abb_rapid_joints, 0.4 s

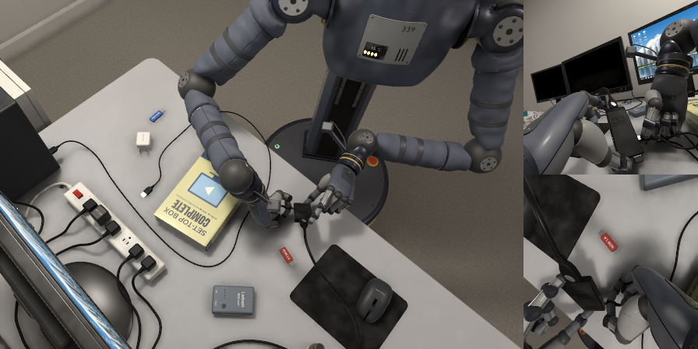R joints 21 40 -26 106 -108 91 -109, 417 -154 34, -52 69 -50, 60 -12 -79, 0, tips 16 37 107, 19 54 109, 7 45 62, -10 43 56, -22 42 50. L joints 27 19 -85 112 -54 -65 108, 431 -105 65, 60 -53 -60, -73 -6 -68, 61, tips 17 5 125, 15 -97 125, 7 -45 63, -10 -43 56, -22 -42 51. Torso joints 620. Base. Camera 880 -230 1028, -48 0 -88, -14 99 7
T_ROB_R: MoveAbsJ [20.7,40.0,-25.8,106.0,-107.9,91.3,-108.9], vmax, fine, tool0;
T_ROB_R: g_MoveTo 0.0;
T_ROB_R: Set_thumb [16.3,37.3,106.5];
T_ROB_R: Set_index [19.3,54.1,109.3];
T_ROB_R: Set_middle [6.8,45.0,62.4];
T_ROB_R: Set_ring [-10.4,43.1,55.6];
T_ROB_R: Set_little [-22.5,42.4,50.5];
T_ROB_L: MoveAbsJ [27.0,19.0,-84.8,111.8,-54.3,-64.8,107.7], vmax, fine, tool0;
T_ROB_L: g_MoveTo 61.0;
T_ROB_L: Set_thumb [16.5,4.7,124.6];
T_ROB_L: Set_index [15.2,-97.3,124.9];
T_ROB_L: Set_middle [6.6,-45.3,62.8];
T_ROB_L: Set_ring [-9.9,-42.8,55.8];
T_ROB_L: Set_little [-22.0,-41.9,50.9];
Set_torso [619.9];
Set_base [0.0,0.0,0.0];

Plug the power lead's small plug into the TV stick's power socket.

T_ROB_R: MoveAbsJ [22.3,39.7,-28.1,110.9,-115.7,96.1,-95.5], vmax, fine, tool0;
T_ROB_R: Set_thumb [18.3,44.3,103.5];
T_ROB_R: Set_index [20.3,46.1,104.3];
T_ROB_R: Set_middle [6.9,45.1,62.4];
T_ROB_R: Set_ring [-10.7,43.4,56.1];
T_ROB_R: Set_little [-21.9,41.9,50.9];
T_ROB_L: MoveAbsJ [27.0,18.9,-84.7,111.9,-54.4,-64.8,107.6], vmax, fine, tool0;
T_ROB_L: g_MoveTo 45.8;
T_ROB_L: Set_thumb [17.5,-29.3,124.6];
T_ROB_L: Set_index [16.7,-66.6,125.0];
T_ROB_L: Set_middle [6.6,-45.4,62.8];
T_ROB_L: Set_ring [-10.0,-43.0,55.5];
T_ROB_L: Set_little [-21.6,-42.0,51.1];
